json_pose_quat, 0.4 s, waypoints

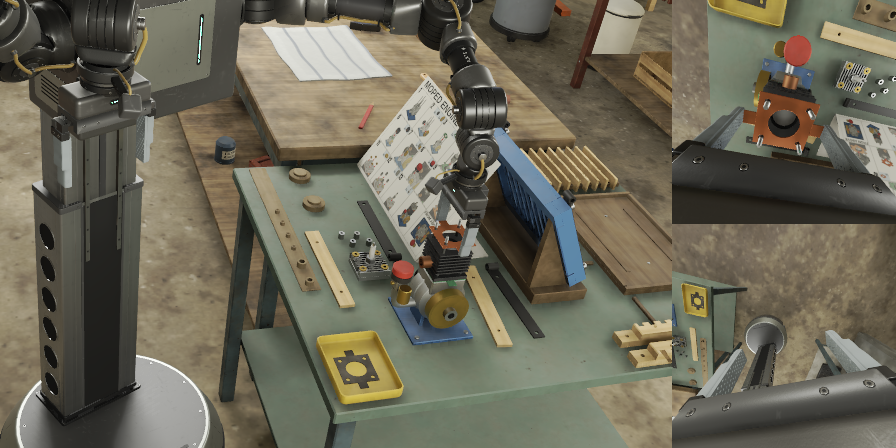R 477 -352 1391, 0 0 -100, 0 -100 0, 110. L 570 405 1031, 0 0 -100, -90 44 0, 105. Base. Camera 1392 -956 2086, -52 63 -57, 69 71 15
{"right": {"position": [0.477, -0.352, 1.391], "rotation": [0.000, -1.000, 0.000, 0.000], "gripper": 0.110}, "left": {"position": [0.570, 0.405, 1.031], "rotation": [0.000, 0.528, -0.849, 0.000], "gripper": 0.105}, "base": [0.000, 0.000, 0.000]}

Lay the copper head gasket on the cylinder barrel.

{"left": {"position": [0.570, 0.405, 1.014], "rotation": [-0.001, 0.528, -0.849, 0.000], "gripper": 0.099}}
